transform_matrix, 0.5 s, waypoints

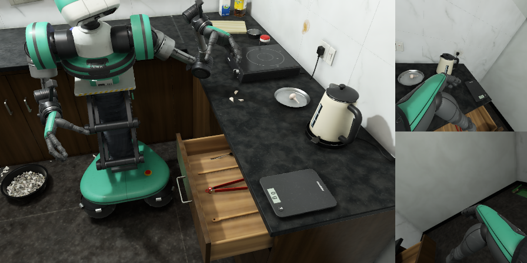R 555 -76 367, 48 74 -48, 83 -55 -2, 96, tips 15 -12 123, 21 106 124, 4 106 125, -13 107 122, -28 104 102. L 403 469 539, 81 -16 -56, -17 -98 2, 96, tips 15 12 123, 21 -106 124, 4 -106 125, -13 -107 122, -28 -104 102. Camera 1357 150 1052, -74 17 -66, 23 97 0
right matrix: 0.277 0.833 0.479 0.555 0.392 -0.553 0.735 -0.076 0.877 -0.016 -0.480 0.367; gripper: 0.096; thumb: 0.015 -0.012 0.123; index: 0.021 0.106 0.124; middle: 0.004 0.106 0.125; ring: -0.013 0.107 0.122; little: -0.028 0.104 0.102
left matrix: 0.558 -0.174 0.811 0.403 -0.079 -0.984 -0.157 0.469 0.826 0.023 -0.563 0.539; gripper: 0.096; thumb: 0.015 0.012 0.123; index: 0.021 -0.106 0.124; middle: 0.004 -0.106 0.125; ring: -0.013 -0.107 0.122; little: -0.028 -0.104 0.102

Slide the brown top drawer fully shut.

right matrix: 0.281 0.832 0.478 0.556 0.392 -0.554 0.734 -0.076 0.876 -0.019 -0.482 0.364
left matrix: 0.750 -0.443 0.491 0.505 -0.411 -0.894 -0.179 0.361 0.518 -0.067 -0.853 0.408
